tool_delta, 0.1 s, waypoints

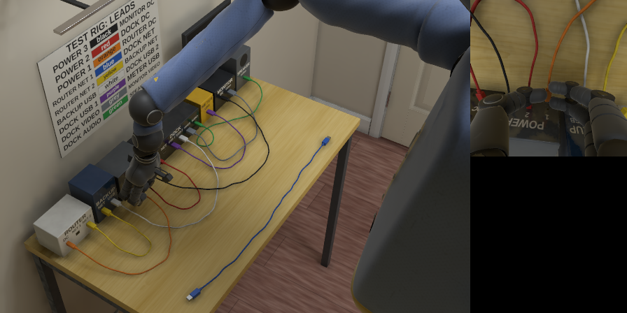R -263 1325 1229, -19 97 17, -52 5 -85, 2, tips 0 -14 159, 15 9 160, -15 12 161. Base. Camera 1370, 0 69 72, 100 0 0

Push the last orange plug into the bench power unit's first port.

R488501504500500500498t500506497i500496498m500493496 B500500500
